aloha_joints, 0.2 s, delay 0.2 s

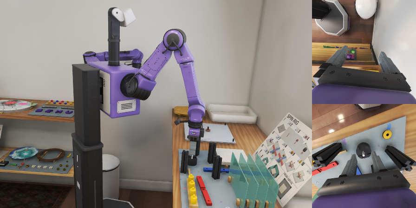R joints 161 20 -44 136 4 -19 2, 262 -457 81, 0 0 -100, 69 72 0, 44. L joints 168 82 24 125 -38 -117 32, 388 351 233, 0 0 -100, 71 71 0, 94. Torso joints 744. Base. Camera -562 -1345 666, 53 80 -29, 84 -54 5
[2.939, 1.438, 0.411, 2.175, -0.658, -2.045, 0.555, 1.00, 2.808, 0.356, -0.772, 2.370, 0.069, -0.335, 0.026, 0.47, 0.744, 0.000, 0.000, 0.000]

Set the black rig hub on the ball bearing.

[2.937, 1.434, 0.412, 2.175, -0.659, -2.042, 0.553, 1.00, 2.764, 0.392, -0.760, 2.360, 0.055, -0.281, 0.012, 0.47, 0.744, 0.000, 0.000, 0.000]
